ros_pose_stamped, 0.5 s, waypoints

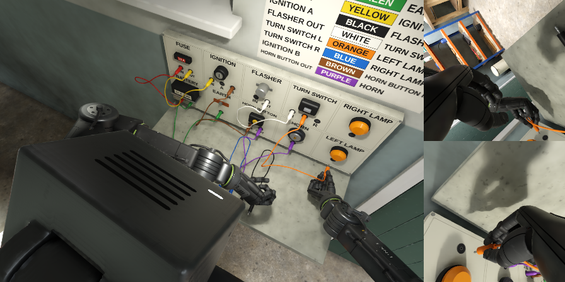R 578 -209 83, 98 21 1, -6 32 -94, 3, tips 11 29 105, 19 45 106, 5 46 105, -9 36 47, -18 35 42. L 418 -67 160, 77 -51 -40, 63 72 30, 21, tips 12 -22 105, 20 -56 106, 6 -56 105, -8 -34 55, -18 -33 50. Base. Camera 81 -81 868, 47 26 -84, 48 -88 -1
right_pose: {position: {x: 0.5781, y: -0.2087, z: 0.0830}, orientation: {x: -0.465, y: 0.528, z: -0.349, w: 0.619}}
right_gripper: {position: 0.0034}
right_thumb: {thumb_x: 0.0112, thumb_y: 0.0295, thumb_z: 0.1047}
right_index: {index_x: 0.0192, index_y: 0.0446, index_z: 0.1058}
right_middle: {middle_x: 0.0050, middle_y: 0.0464, middle_z: 0.1052}
right_ring: {ring_x: -0.0089, ring_y: 0.0359, ring_z: 0.0469}
right_little: {little_x: -0.0184, little_y: 0.0347, little_z: 0.0425}
left_pose: {position: {x: 0.4178, y: -0.0674, z: 0.1604}, orientation: {x: 0.368, y: 0.750, z: -0.070, w: 0.545}}
left_gripper: {position: 0.0212}
left_thumb: {thumb_x: 0.0125, thumb_y: -0.0223, thumb_z: 0.1048}
left_index: {index_x: 0.0200, index_y: -0.0560, index_z: 0.1055}
left_middle: {middle_x: 0.0056, middle_y: -0.0562, middle_z: 0.1052}
left_ring: {ring_x: -0.0082, ring_y: -0.0336, ring_z: 0.0555}
left_little: {little_x: -0.0181, little_y: -0.0334, little_z: 0.0499}
base: {forward: 0.0000, left: 0.0000, turn_left: 0.000}

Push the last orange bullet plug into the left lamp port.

right_pose: {position: {x: 0.5952, y: -0.2157, z: 0.0757}, orientation: {x: -0.466, y: 0.519, z: -0.356, w: 0.622}}
right_gripper: {position: 0.0000}
right_thumb: {thumb_x: 0.0144, thumb_y: 0.0439, thumb_z: 0.1000}
right_index: {index_x: 0.0182, index_y: 0.0366, index_z: 0.1028}
right_middle: {middle_x: 0.0050, middle_y: 0.0404, middle_z: 0.1022}
right_ring: {ring_x: -0.0091, ring_y: 0.0361, ring_z: 0.0466}
right_little: {little_x: -0.0180, little_y: 0.0347, little_z: 0.0425}
left_pose: {position: {x: 0.4187, y: -0.0728, z: 0.1599}, orientation: {x: 0.368, y: 0.749, z: -0.071, w: 0.546}}
left_gripper: {position: 0.0215}
left_thumb: {thumb_x: 0.0125, thumb_y: -0.0216, thumb_z: 0.1044}
left_index: {index_x: 0.0200, index_y: -0.0561, index_z: 0.1055}
left_middle: {middle_x: 0.0056, middle_y: -0.0562, middle_z: 0.1051}
left_ring: {ring_x: -0.0083, ring_y: -0.0335, ring_z: 0.0554}
left_little: {little_x: -0.0179, little_y: -0.0334, little_z: 0.0500}
